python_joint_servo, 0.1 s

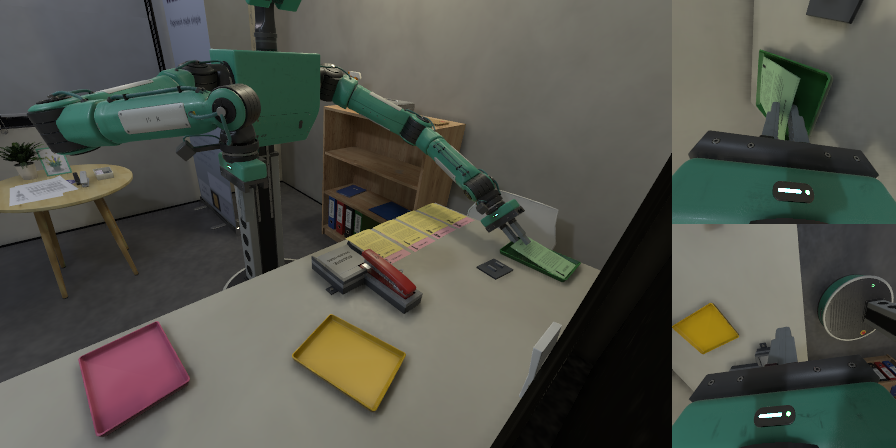R joints 76 58 -70 101 85 -100 131, 583 -352 1070, 0 0 -100, -100 -1 0, 0. L joints 63 34 -77 54 35 -26 -43, 895 360 894, 82 0 -57, -57 0 -82, 14. Torso joints 708. Base. Camera 1116 -569 1361, -66 57 -49, 64 77 4
right.servo_j([1.334, 1.013, -1.222, 1.771, 1.476, -1.739, 2.293])
right.gripper.move(0.000)
left.servo_j([1.100, 0.598, -1.343, 0.938, 0.614, -0.450, -0.759])
left.gripper.move(0.014)
torso.move(0.708)
base.move(0.000, 0.000, 0.000)

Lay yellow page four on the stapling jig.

right.servo_j([1.334, 1.013, -1.222, 1.772, 1.476, -1.739, 2.294])
left.servo_j([1.092, 0.613, -1.335, 0.970, 0.594, -0.463, -0.741])
